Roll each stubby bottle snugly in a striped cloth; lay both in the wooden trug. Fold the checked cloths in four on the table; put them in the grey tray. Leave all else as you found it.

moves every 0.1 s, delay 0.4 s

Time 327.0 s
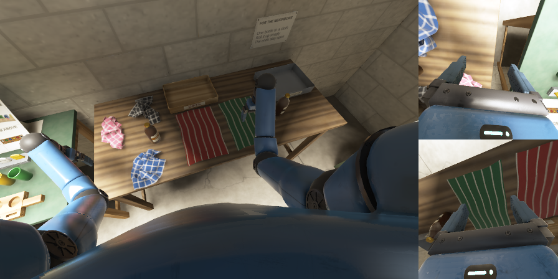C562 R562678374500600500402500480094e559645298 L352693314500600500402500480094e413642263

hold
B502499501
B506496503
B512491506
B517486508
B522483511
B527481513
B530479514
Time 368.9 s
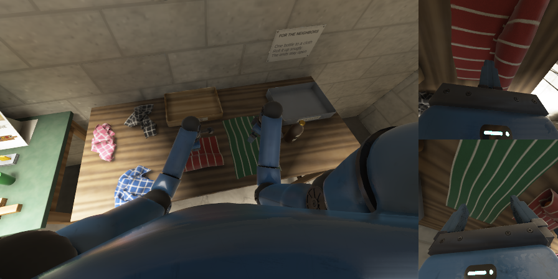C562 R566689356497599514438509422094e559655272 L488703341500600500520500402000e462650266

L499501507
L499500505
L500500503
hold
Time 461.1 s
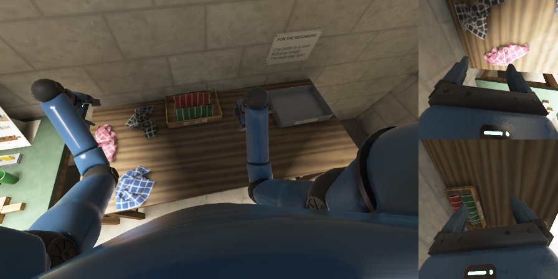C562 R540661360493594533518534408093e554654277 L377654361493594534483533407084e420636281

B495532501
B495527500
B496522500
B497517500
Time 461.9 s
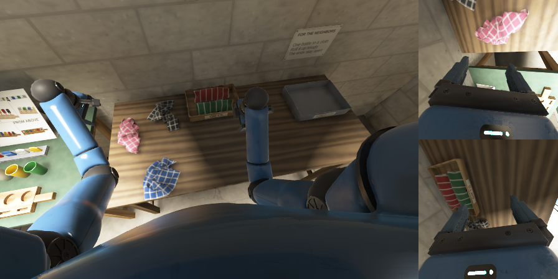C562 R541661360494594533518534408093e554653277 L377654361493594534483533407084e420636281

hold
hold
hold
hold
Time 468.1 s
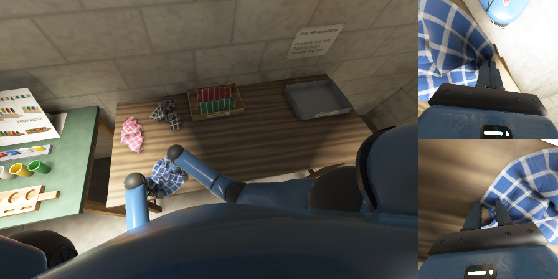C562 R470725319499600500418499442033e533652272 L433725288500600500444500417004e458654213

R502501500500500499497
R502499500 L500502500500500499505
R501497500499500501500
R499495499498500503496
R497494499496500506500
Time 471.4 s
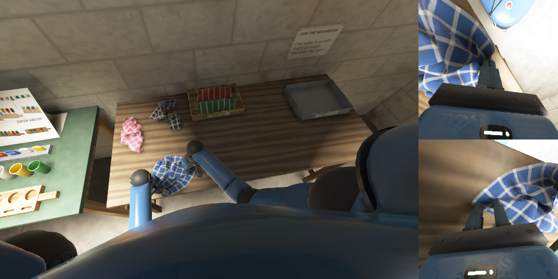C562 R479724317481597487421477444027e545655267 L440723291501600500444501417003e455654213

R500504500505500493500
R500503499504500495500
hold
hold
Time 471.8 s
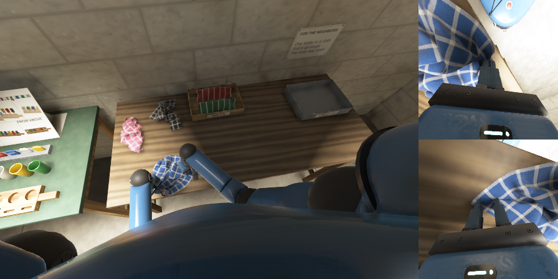C562 R479725317494600495418492443028e542654267 L440723291501600500444500417003e455654213

hold
R500502500500500499496
hold
hold
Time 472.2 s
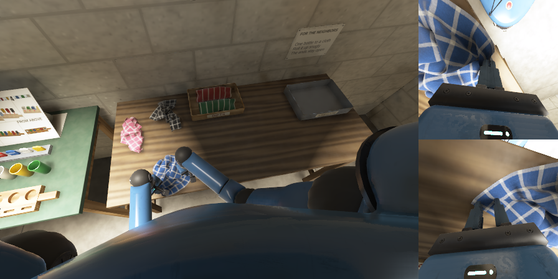C562 R479725317500600500418500442028e540654267 L440723291501600500444500417003e455654213

hold
hold
R501502500500501500497
hold
R501502500500500499500
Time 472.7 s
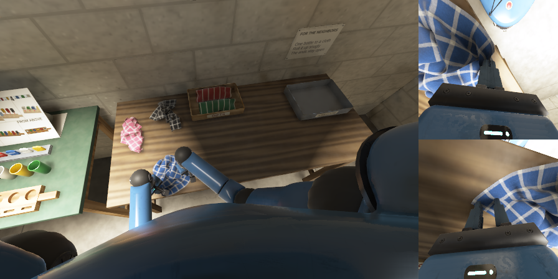C562 R479725317500600500418500442027e540654267 L440723291500600500444500417003e455654213

R501502500500500499496
R502502500
R502502500500500500496
R502502501
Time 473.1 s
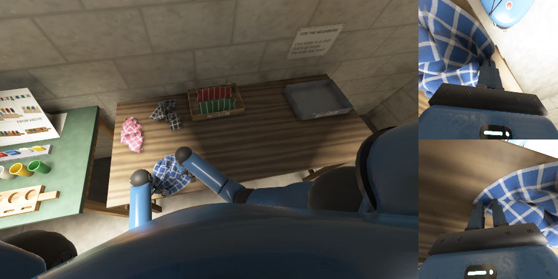C562 R479725317499600500418500443021e541654267 L440723291501600500444500417003e455654213

R502502501500500499496
hold
hold
R501502500500500500497
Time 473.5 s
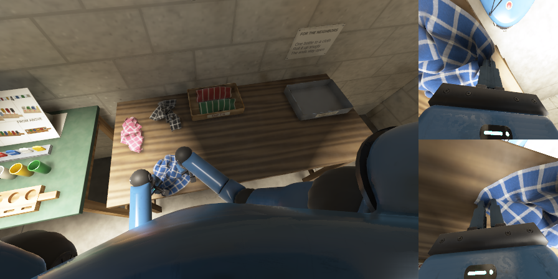C562 R479725317499600500418500443014e541654267 L440723291501600500444501417003e455654213

hold
R501502500500500499497
hold
R501502500500500500508
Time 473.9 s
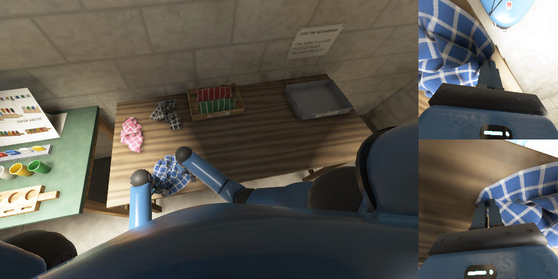C562 R479725317500600500418500443011e541654267 L440723291501600500444500417003e455654213

hold
hold
hold
hold
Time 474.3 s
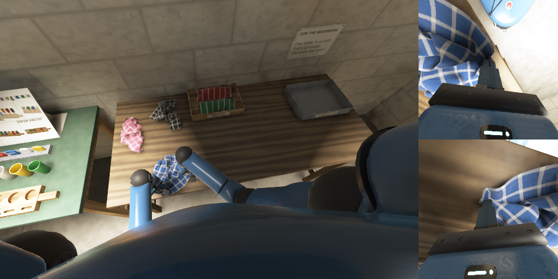C562 R479725317500600500418500443000e540654267 L440723291501600500444500417003e455654213

hold
hold
hold
hold
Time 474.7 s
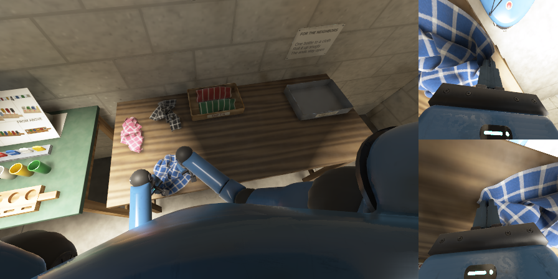C562 R479725317500600500418500443006e541654267 L440723291501600500444500417003e455654213

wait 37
R501502499500500499497
hold
R501502500
R502502500
hold
hold
hold
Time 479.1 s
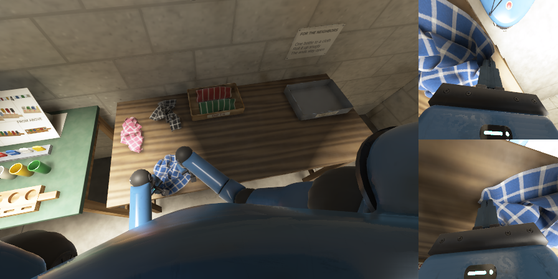C562 R479725317500600500418500443000e541654267 L440723291501600500444500417003e455654213

hold
R501501500
R501499500
R501495500
R501492500
R500491500
R500491500
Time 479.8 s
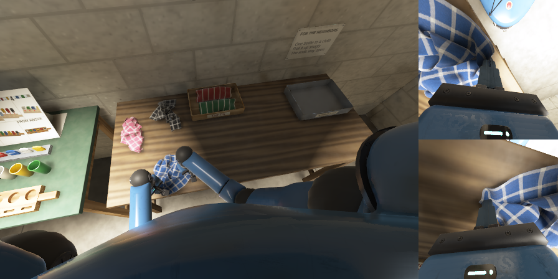C562 R480725317500600500418500443000e541654267 L440723291501600500444500417003e455654213

R500493500
R500496500
R500498500
hold
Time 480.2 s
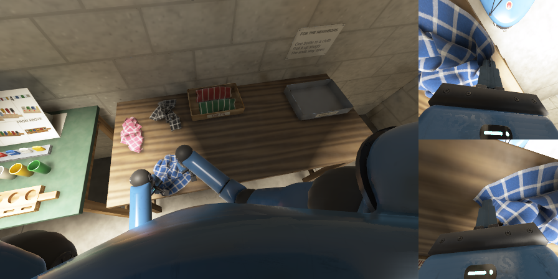C562 R480722317500600500418500443000e541654267 L440723290501600500444500417003e455654213

hold
hold
R500500500500501500507
R501501499500503500514
R502501499500505500500
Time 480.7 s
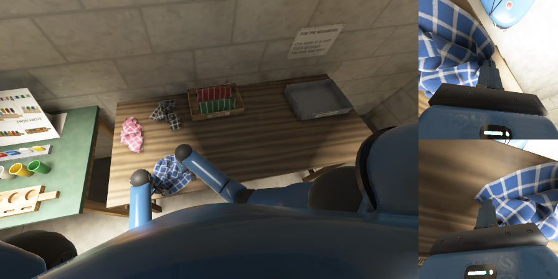C562 R480720317500600500418501443000e541654267 L440723290501600500444500417003e455654212

R502502499500506500528
R502502499500508500500
R503503499500509500516
R503504499500508500500
R502504499500506500500
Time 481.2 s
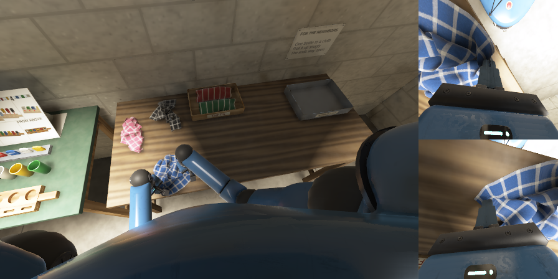C562 R480721317501600500416501446006e542654266 L440723290501600500444500417003e455654213

R501505499
R500507500500502501500
R500507500
R500505500500500500500
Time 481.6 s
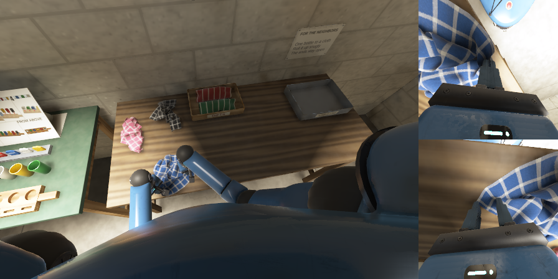C562 R481722317501600500410501457036e542655266 L440723290501600500444500417003e455654213

R500503500
R500502500
hold
hold
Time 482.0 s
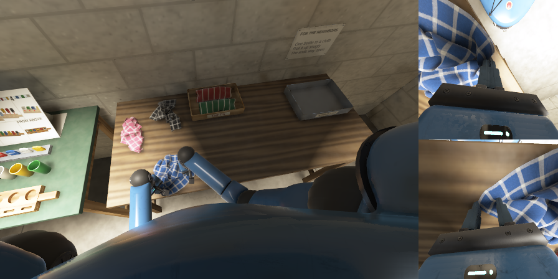C562 R482725316500600500408500461036e543655266 L440723290501600500444500417003e455654213

R500502500500500500496
hold
hold
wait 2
R501502500
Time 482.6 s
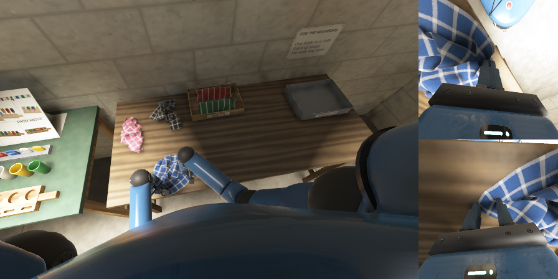C562 R481725317500600500408500460036e542655266 L440723291500600500444500417003e455654213

R501502500500500499496
R500502500
R500502499500500500497
hold
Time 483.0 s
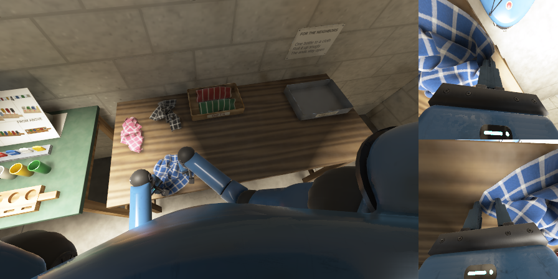C562 R481725317500600500408500460033e542655266 L440723291501600500444500417003e455654213

hold
hold
R501502500500500499496
R500502500
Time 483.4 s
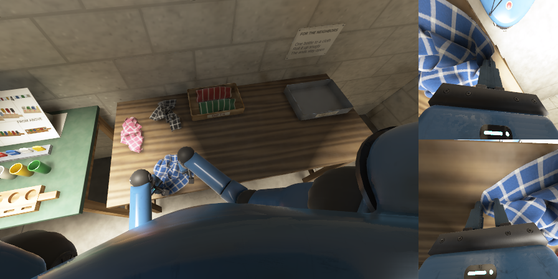C562 R481725316500600500408500460026e542655266 L440723291501600500444500417003e455654213

R500502499500500500497
hold
hold
R501502500500500499496
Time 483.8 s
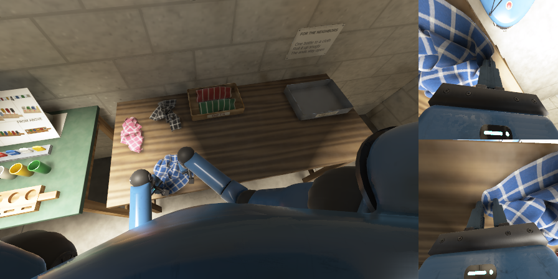C562 R481725317500600500408500461023e542655266 L440723291501600500444500417003e455654213

hold
R500502499
R500502499500499500496
hold
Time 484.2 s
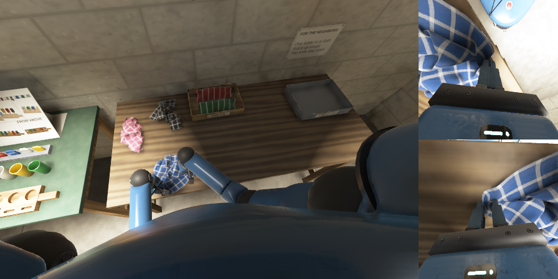C562 R481725316500600500408500461017e542655266 L440723291501600500444500417003e455654213

R500502500500500499497
hold
hold
R501502499500500500497
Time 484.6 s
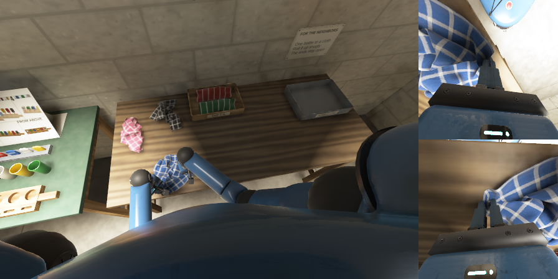C562 R481725316500600500408500460013e542655266 L440723291501600500444500417003e455654213

R500502499
hold
hold
R500502499500500500497
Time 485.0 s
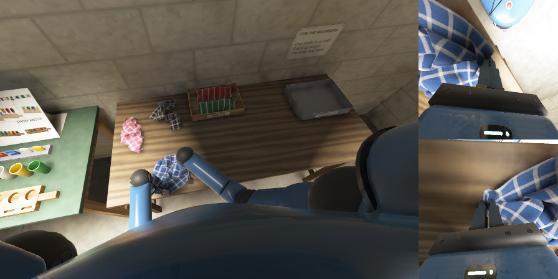C562 R481725316500600500408500460006e542654266 L440723291501600500444500417003e455654213

hold
hold
hold
hold
hold
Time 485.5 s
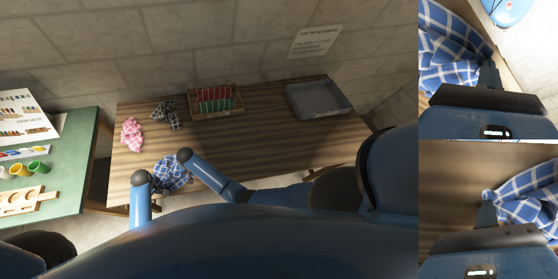C562 R480725316500600500408500461000e542654266 L440723291501600500444500417003e455654213

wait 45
R500502499
hold
hold
R500501499499500500507
R500499499499500500514
R500496500500502500500
R500493500500505500521
R500493501500510500500
R501494502500513500516
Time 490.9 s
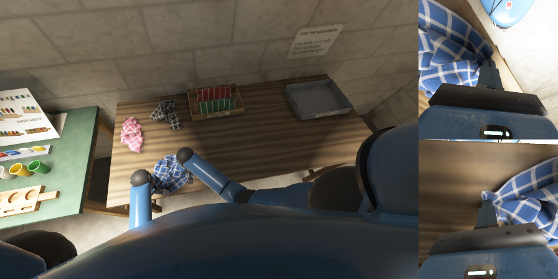C562 R480725316500600500408500461000e542654266 L440723291501600500444500417003e455654213

R501495503500516500500
R500496503500517500504
R500497503500517500500
R501497503500517500504
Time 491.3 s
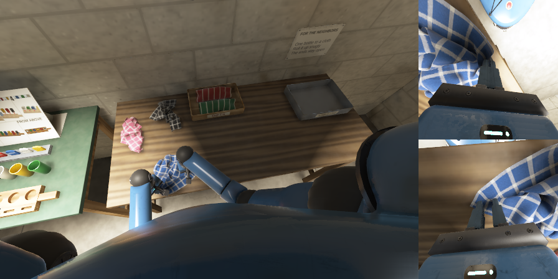C562 R481723316500600500404500471025e542655266 L440723291501600500444500417003e455654213

R501497503500518500500
R501497502500518500503
R501497502500515500500
R501497502500513500500
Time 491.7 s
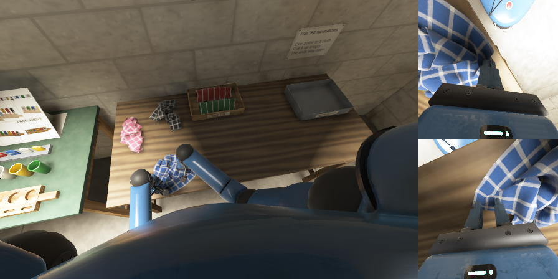C562 R481721317500600500400500497033e542654266 L440723290501600500444500417003e455654212

R500498502500509500500
R500499501500505500500
hold
R500500500500501500500
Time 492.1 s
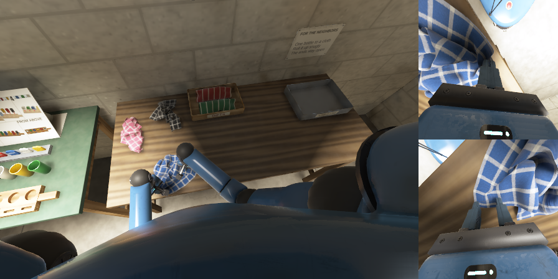C562 R481720319500600500402500522036e542654267 L440723290501600500444500417003e455654213

hold
hold
R501501499500501500500
R503503499500503500500
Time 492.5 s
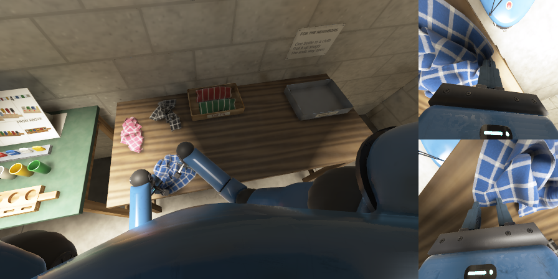C562 R481719319500600500404500529036e542654267 L440723290501600500444500417003e455654212

R504506498500506500500
R504508498500508500500
R504509499500506500500
R503509499500505500500
R502507499
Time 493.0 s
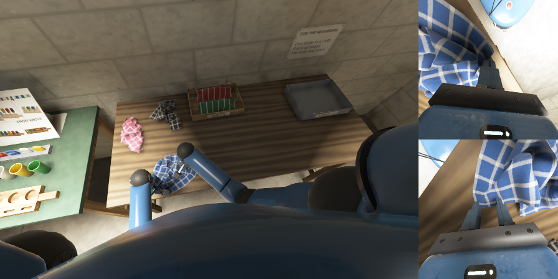C562 R482720319500600500405500532036e542654267 L440723290501600500444500417003e455654212

R501505500
R500504500
R500503500
hold
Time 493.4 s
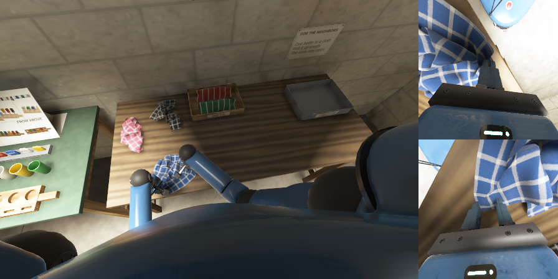C562 R483724318500600500409500541036e543655266 L440723291501600500444500417003e455654213

hold
R500503500500500500495
hold
hold
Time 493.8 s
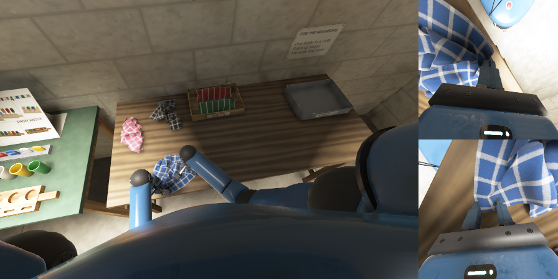C562 R483726318500600500409500542036e543655266 L440723291501600500444500417003e455654213

R500503500500500500496
hold
hold
R500503500500500500495
R499503500
